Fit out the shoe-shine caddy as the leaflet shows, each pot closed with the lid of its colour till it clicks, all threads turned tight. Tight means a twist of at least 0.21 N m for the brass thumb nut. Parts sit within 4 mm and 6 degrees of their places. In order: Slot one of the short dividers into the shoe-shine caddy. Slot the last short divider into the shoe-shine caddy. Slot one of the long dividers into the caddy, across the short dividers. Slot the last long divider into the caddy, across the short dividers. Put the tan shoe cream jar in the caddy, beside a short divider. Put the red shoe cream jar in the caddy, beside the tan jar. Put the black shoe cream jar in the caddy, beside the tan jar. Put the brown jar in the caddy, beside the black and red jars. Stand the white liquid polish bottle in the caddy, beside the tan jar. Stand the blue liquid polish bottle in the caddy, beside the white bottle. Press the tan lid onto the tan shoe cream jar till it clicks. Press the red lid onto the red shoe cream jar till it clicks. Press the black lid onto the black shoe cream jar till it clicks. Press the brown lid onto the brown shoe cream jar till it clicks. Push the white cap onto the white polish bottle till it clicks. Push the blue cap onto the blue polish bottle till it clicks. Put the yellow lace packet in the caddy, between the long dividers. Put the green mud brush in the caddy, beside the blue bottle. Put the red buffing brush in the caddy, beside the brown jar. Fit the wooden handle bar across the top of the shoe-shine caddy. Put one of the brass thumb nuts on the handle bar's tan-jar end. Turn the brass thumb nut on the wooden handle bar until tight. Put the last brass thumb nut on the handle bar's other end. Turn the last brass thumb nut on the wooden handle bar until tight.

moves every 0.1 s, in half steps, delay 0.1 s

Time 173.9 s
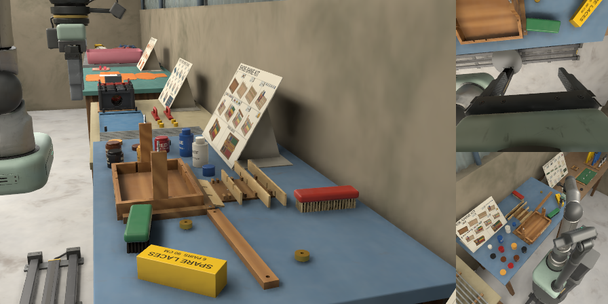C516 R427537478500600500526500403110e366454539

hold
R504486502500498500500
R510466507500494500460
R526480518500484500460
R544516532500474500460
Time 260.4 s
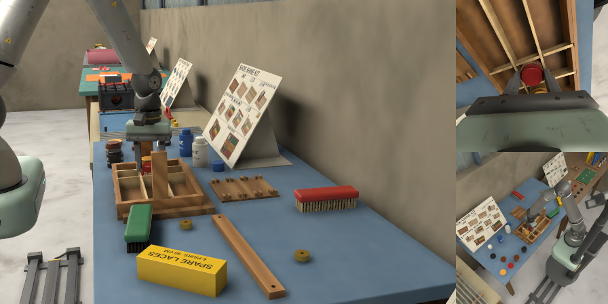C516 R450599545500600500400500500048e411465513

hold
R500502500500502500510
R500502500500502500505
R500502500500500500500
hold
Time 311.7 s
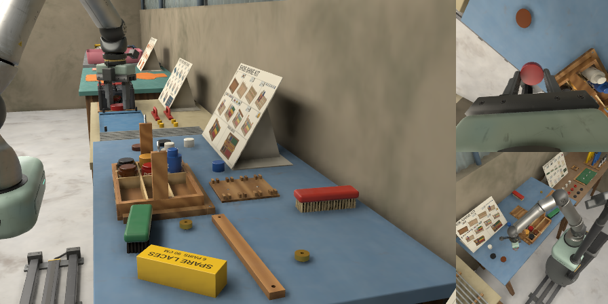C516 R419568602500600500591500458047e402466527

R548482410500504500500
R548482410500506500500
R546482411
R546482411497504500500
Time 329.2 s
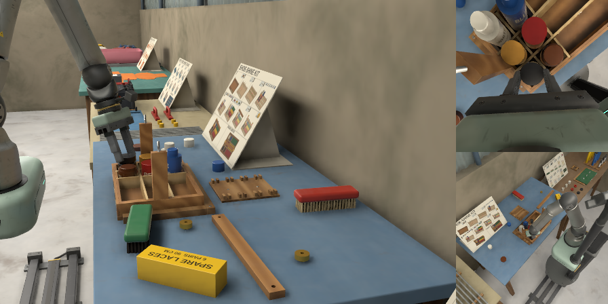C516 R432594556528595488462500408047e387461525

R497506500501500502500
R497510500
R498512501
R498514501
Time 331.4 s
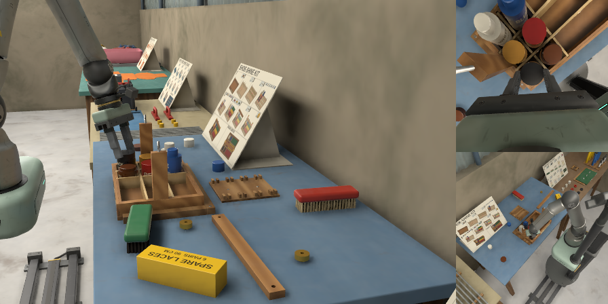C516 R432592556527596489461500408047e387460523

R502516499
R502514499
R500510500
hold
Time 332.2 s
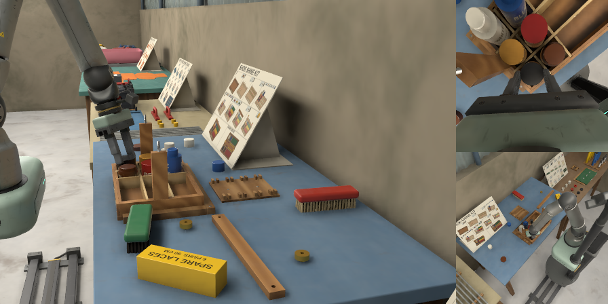C516 R432595556527596489461500408047e388461526

R500502500498500501506
R500502500
hold
R500484500
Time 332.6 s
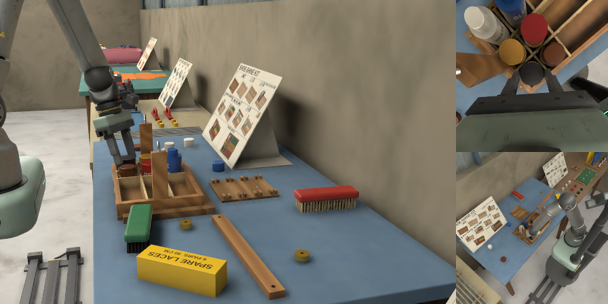C516 R432596556527596488461500408053e388461526

R500456500
R500428500
R500406500
R500394503
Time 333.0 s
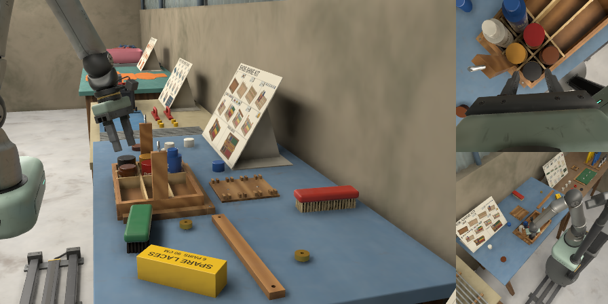C516 R432584556527596489461500408053e385458518

R500392503
R499410526501500502512
R497440560502500506500
R496484585503500510500
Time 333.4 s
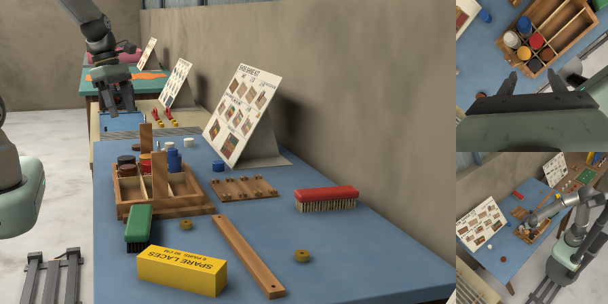C516 R431562560526596490461501408065e377453503

R496526595503500510500
R494550596504500509500
R494558596504500509500
R493560595506500508500
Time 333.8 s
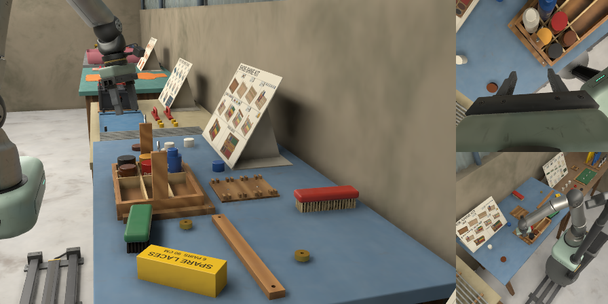C516 R430568581518598492461499408065e384457518

R493560595506500508500
R495558594504500509500
R495558594504500509500
R496560595506500508500
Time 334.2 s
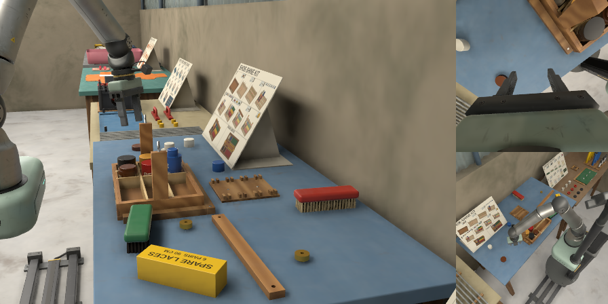C516 R428581601511599494461499408065e392467536

R494560596507500510500
R493558592506500511500
R495556588504500509500
R496546575505500506500
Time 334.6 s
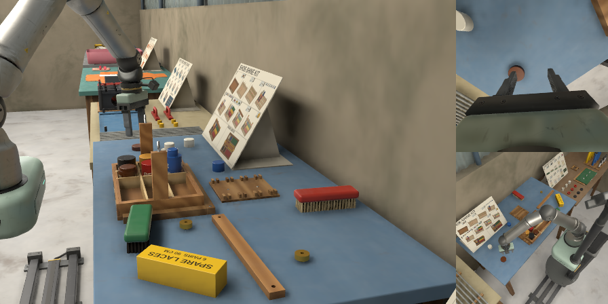C516 R427594622504600497461499408065e399481552

R498534554505500504500
R499520533504500502500
R499510518
R499506508
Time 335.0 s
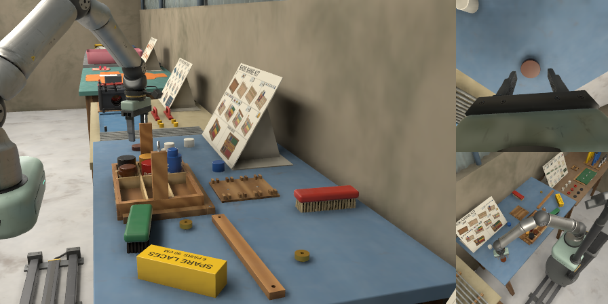C516 R426600633500600500461500408065e402492561

hold
hold
hold
R500518500
R500534500
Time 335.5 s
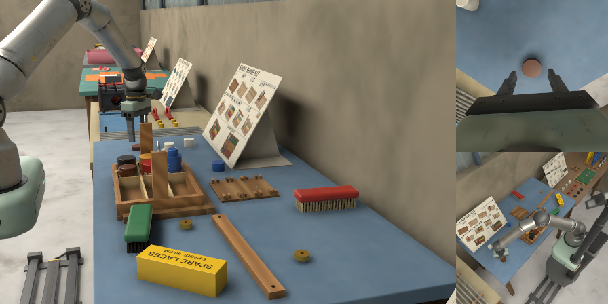C516 R426601633501600500461500408065e402492562

R500534500
R500524500
R500516500
R500510500
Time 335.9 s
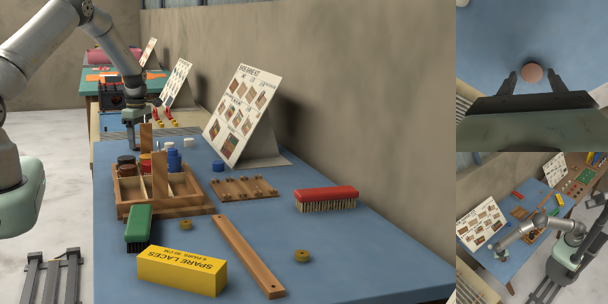C516 R426607633501600500461500408065e402496564

R500504500
hold
hold
R500500500500500500460
R500500500500500500460
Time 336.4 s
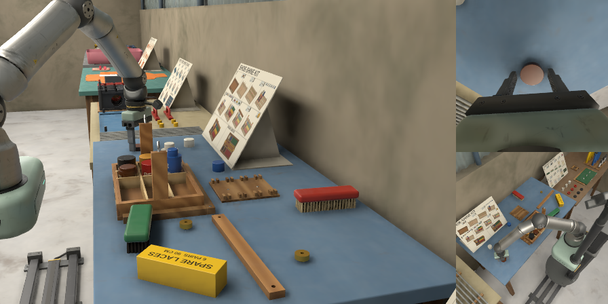C516 R426609633501600500461500408065e402497564

R500500500500500500460
R500500500500500500490
R502484499500500500490
R500458497500500500490
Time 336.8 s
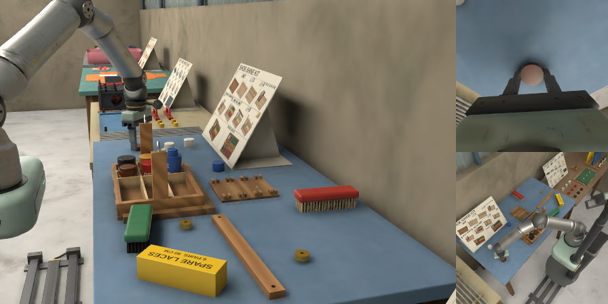C516 R426609633501600500461500408047e402497564

R500432487
R502414469
R504416442498502501500
R508434420498504501500
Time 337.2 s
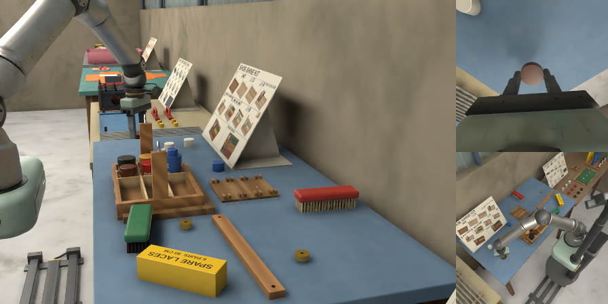C516 R427595630501600500461501408047e401487558

R511450407498504501500
R511458400500504500500e496438424
R511462397500504500500
R511462397498504501500
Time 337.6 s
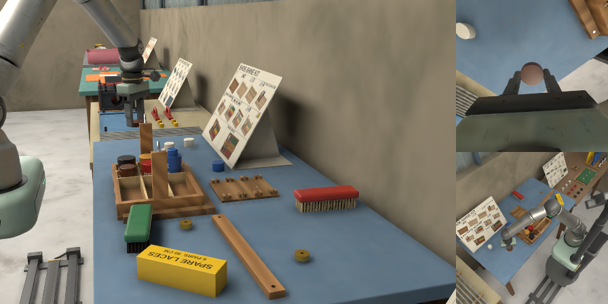C516 R429582610501600500458501409047e399472542

R508462400498504501500
R509462398498504501500
R511462397498504501500
R511462397498504501500
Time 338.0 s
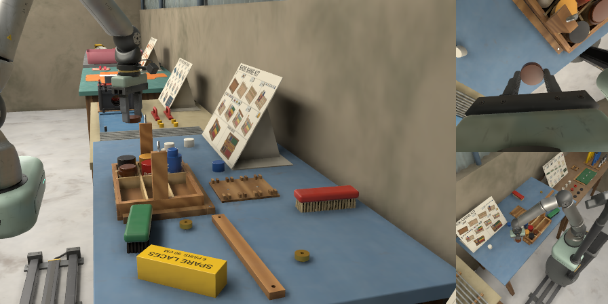C516 R431574588500600501456501410047e394462524

R509462398498504501500
R509462398499504498500
R509466398499504498500
R511472397498504501500
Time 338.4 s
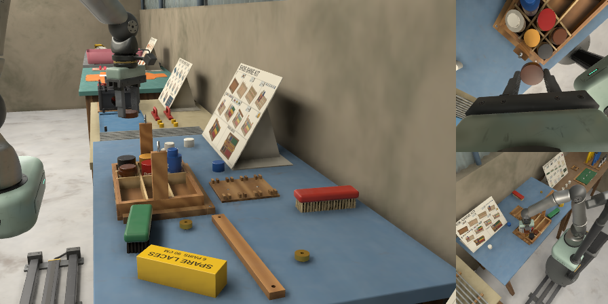C516 R433565565500600500453501412047e385455508

R510500406498504501500
R507544422498504501500
R506576448
R505592476
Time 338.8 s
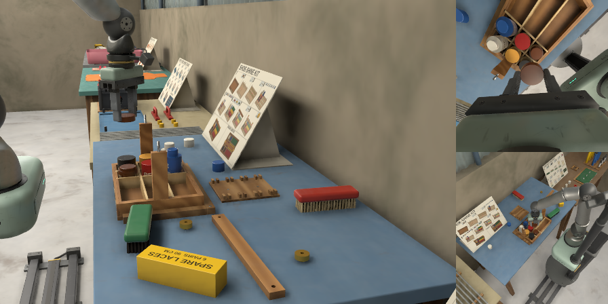C516 R435566545500600500450500413047e380453499

R501584494
R500560500
R500536500
R500518500
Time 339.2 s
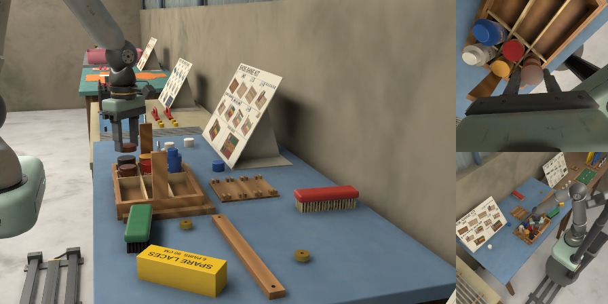C516 R436584541500600499450499413047e390456506

R500508500
hold
hold
hold
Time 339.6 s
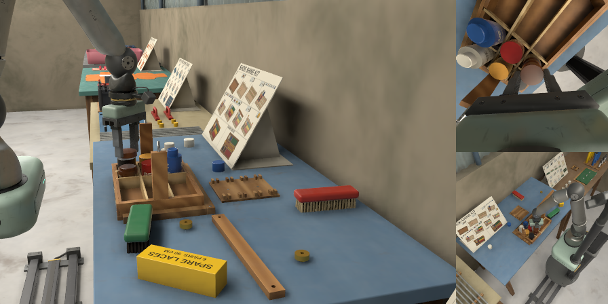C516 R436587541500600500450500413047e392456508

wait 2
R501510502505502506500
R503518500510502513500
R503524498511500519500
R502524499514500522500
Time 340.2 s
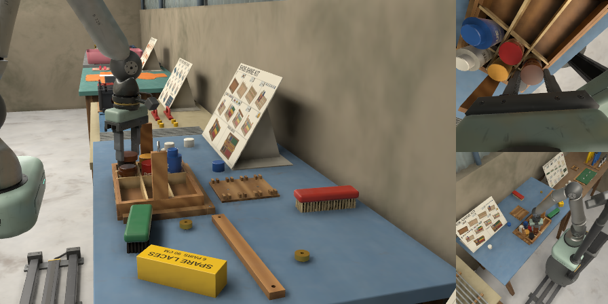C516 R436589541493600504449500414047e395457508

R503518500510500517500
R502512499506500511500
R500506500505500506500
R500504500
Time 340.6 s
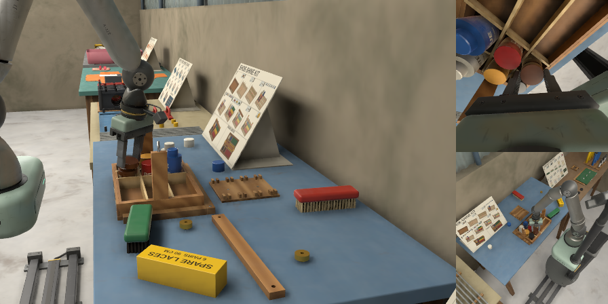C516 R436593541482598511450500414047e404460508

R496502501
R494500502
R495500504
hold
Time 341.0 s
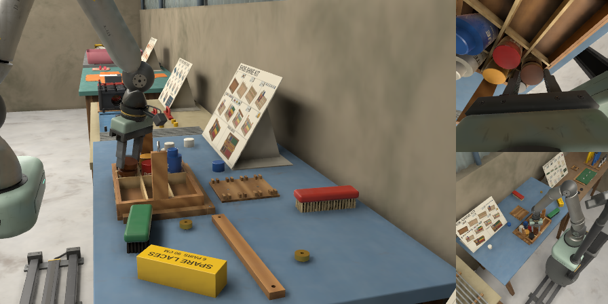C516 R435593541481598511449500414047e404460508

R498502501496500495500
R498504501492500489500
R498504501489500481500
R500504500488500477500
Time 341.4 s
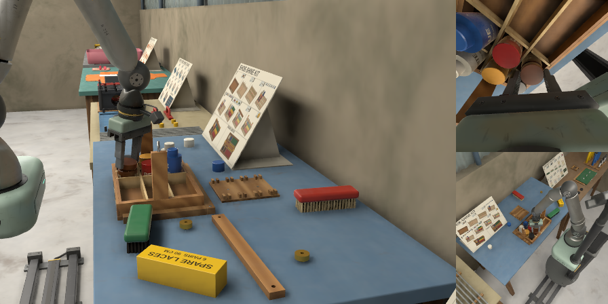C516 R435594542487599507449500414047e403460510

R500502500489500481500
R498502501493500488500
hold
R500500500498500497500
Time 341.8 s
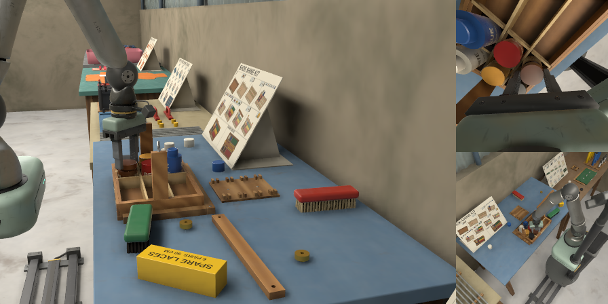C516 R435594542499600501449500414047e397459513

R502506499
R503512498
R503512498
R502514499
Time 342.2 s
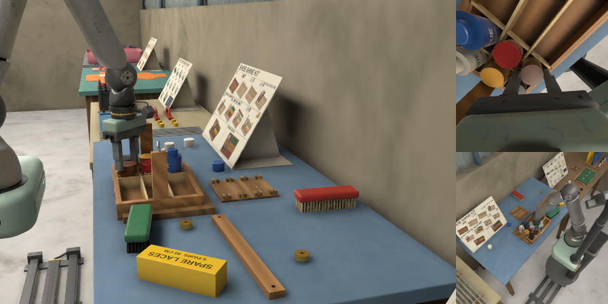C516 R435595542500600500449500414047e397459514

R500516500
R500518500
R502518499
R502516499
R502504499
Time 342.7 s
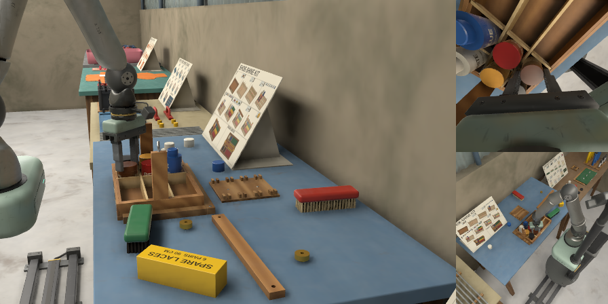C516 R435596542500600500450500414048e398459514

R502492499
R500482500
R500480500
R500486500
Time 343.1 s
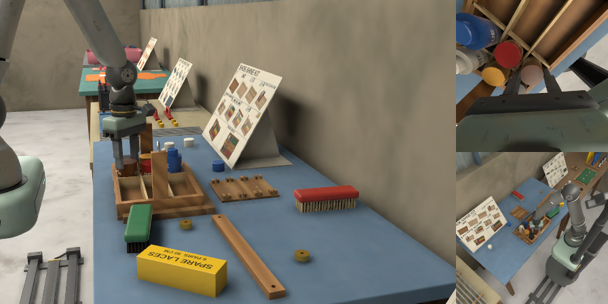C516 R435593542500600500449500414047e396459513

R500492500
hold
R500498500
hold
hold
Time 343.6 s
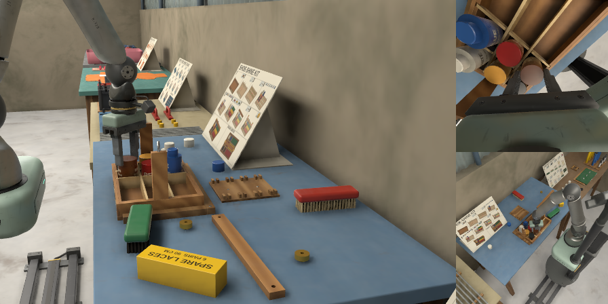C516 R435592542500600500449500414047e395458512

R500508500
R500514500
R501516502
R500514500
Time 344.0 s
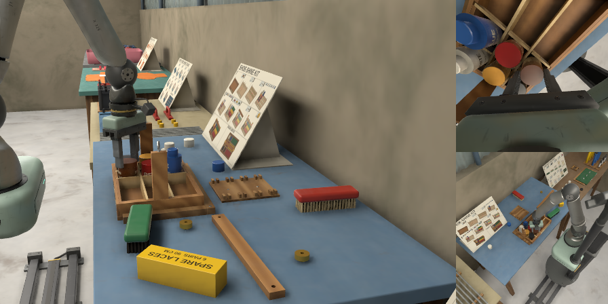C516 R435594542500600500449500414047e396458513

R500510500
R500506500
hold
hold
R500502500500500500510
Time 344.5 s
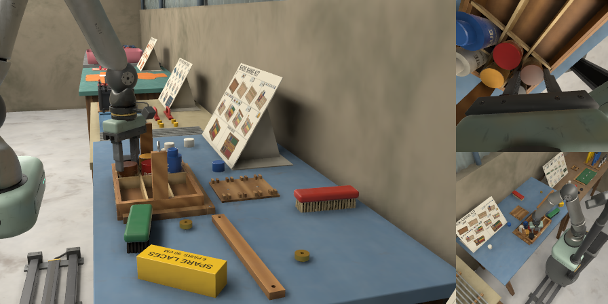C516 R435596542500600500449500414047e398459514

R500502500500500500505
hold
hold
R500486500
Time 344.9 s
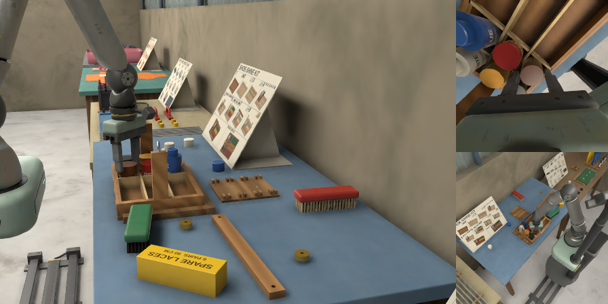C516 R435596542500600500449500414052e398459514

R500460500
R500434500
R500412500
R500400500
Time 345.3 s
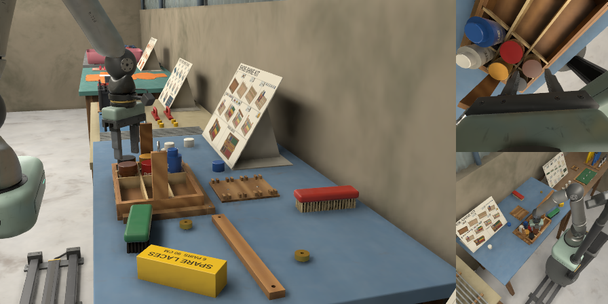C516 R435585542500600500449500414052e392456509

R500398503
R505404516
R513414538
R521438562
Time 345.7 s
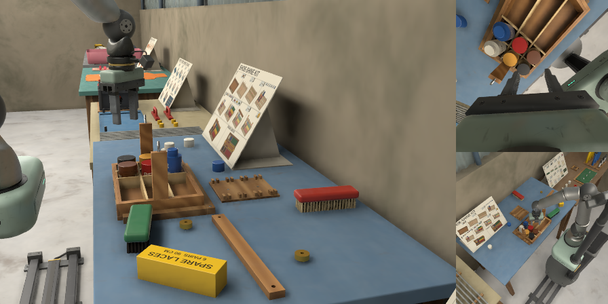C516 R436563544501600500449501414052e379453498

R527474584
R531504596
R533520598
R530524597
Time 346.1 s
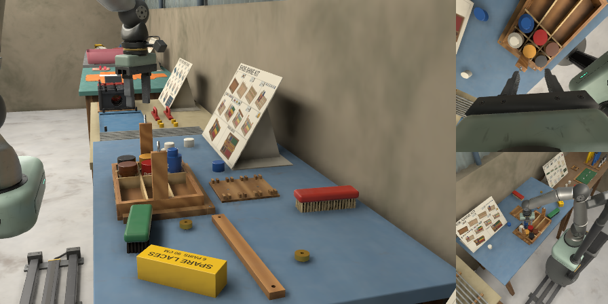C516 R442558563500600500449500414052e385454505

R531524599
R533524598
R531524596
R531524596
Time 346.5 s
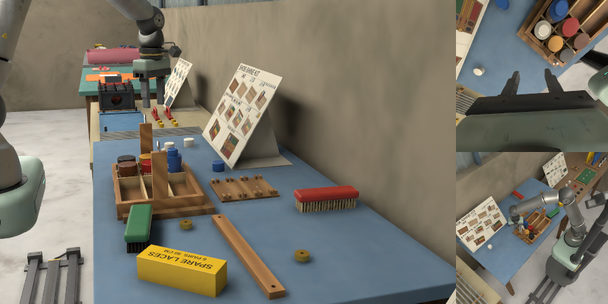C516 R449564584500600499449499414052e397461521

R533524598
R531524596
R531524596
R531524596
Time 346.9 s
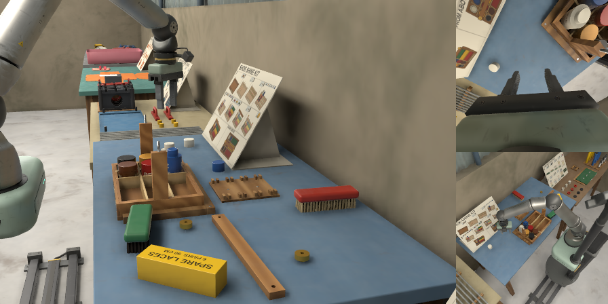C516 R456569606500600500449500414052e406472537

R531524596
R531526596
R533532595
R529546586
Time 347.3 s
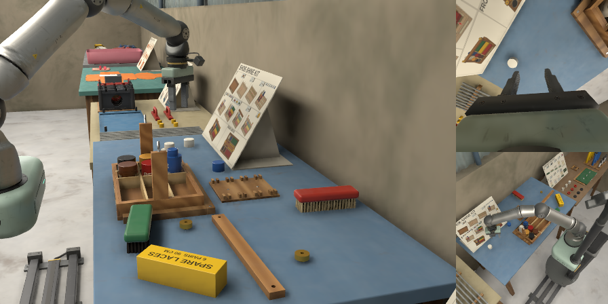C516 R462574627500600500449500414052e413489553

R525564574
R518578554
R511586532
R506574515
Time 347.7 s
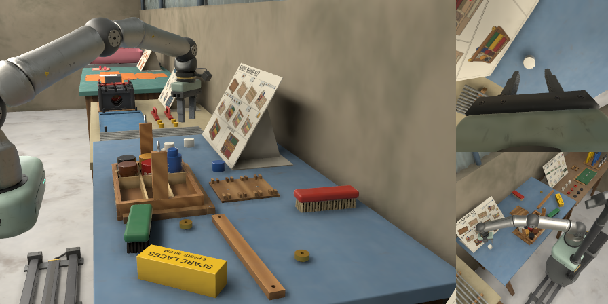C516 R467589641500600499449499414052e419514565

R504554505
R500532500
R500516500
R500508500
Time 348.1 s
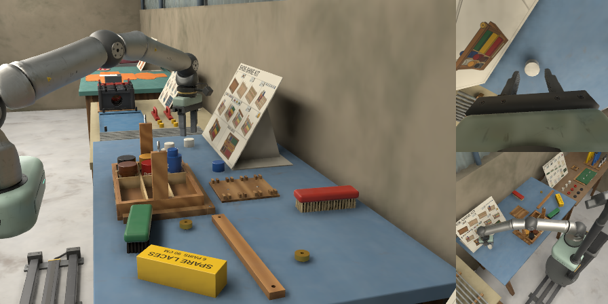C516 R467599643500600500449500414052e420522568

hold
hold
hold
R500518500
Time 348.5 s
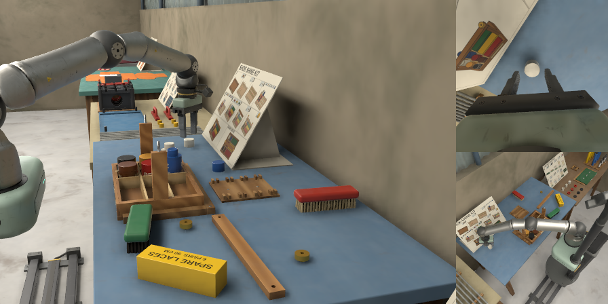C516 R467600643500600500449500414052e420522568

R500536500
R502536499
R502524499
R500516500
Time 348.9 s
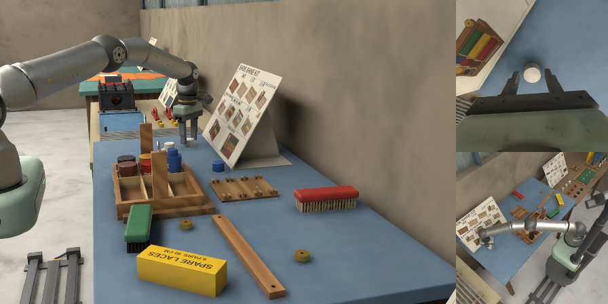C516 R468606642500600500449500414052e420525568

R500510500
R500504500
hold
hold
R500500500500500500460
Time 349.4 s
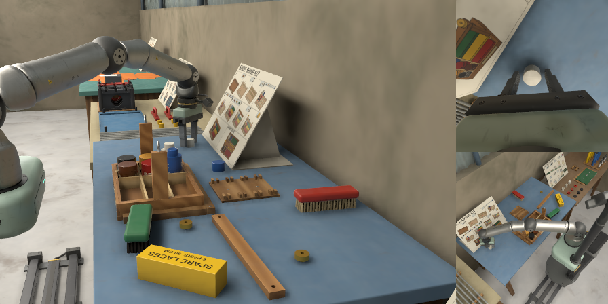C516 R468608642500600500449500414052e420526569

R500500500500500500460
R500500500500500500460
R500500500500500500490
R499486498500500500490
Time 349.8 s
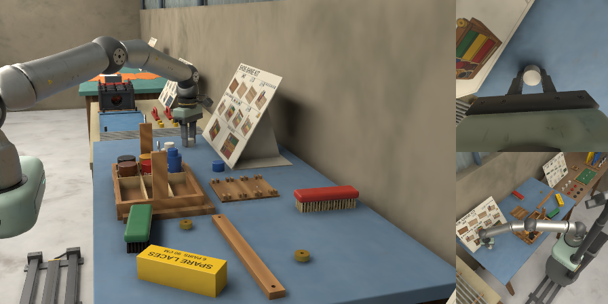C516 R468608642500600500449500414035e420526569

R500462493500500500490
R499450471
R495452436
R490458413
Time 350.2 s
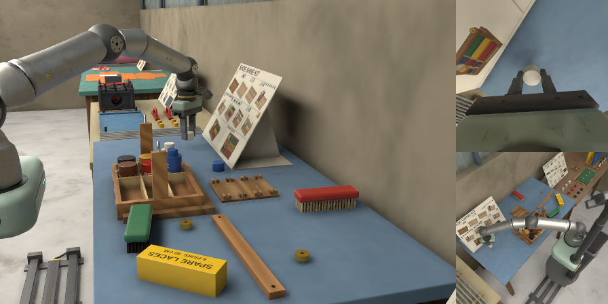C516 R467600638500600500449500414035e420518566

R490464406
R490470403
R490470403
R490470403
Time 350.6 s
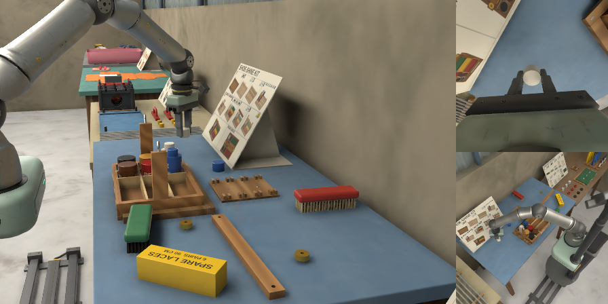C516 R465593617501600501449501414035e417494554

R490472403
R490470403
R490470403
R490470403
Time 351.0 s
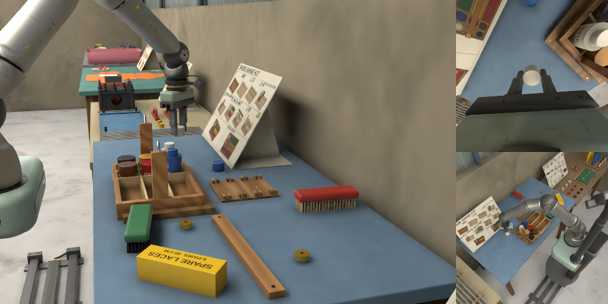C516 R463586595501600501450501414035e413479540

R490470403
R491472407
R493474413
R495478429
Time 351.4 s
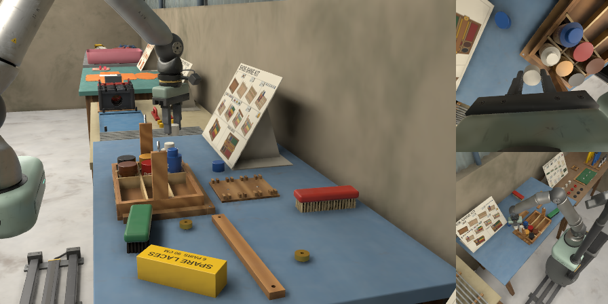C516 R461580574500600501450501414035e408468526

R494484452
R497492472
R498496484
R500498493
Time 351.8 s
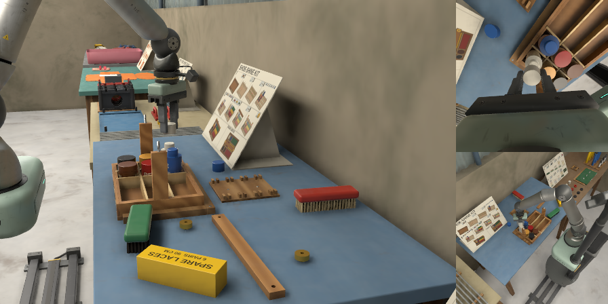C516 R460577564500600500449500414035e404463519

hold
hold
R500500500
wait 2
R498508501494500492500
R498518501491500484500
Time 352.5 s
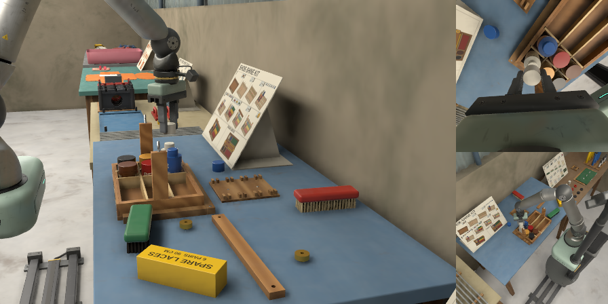C516 R460576564500600500449500414035e404463519

R497524502487498480500
R496526501486500478500
R494520502489500481500
R497512502493500488500
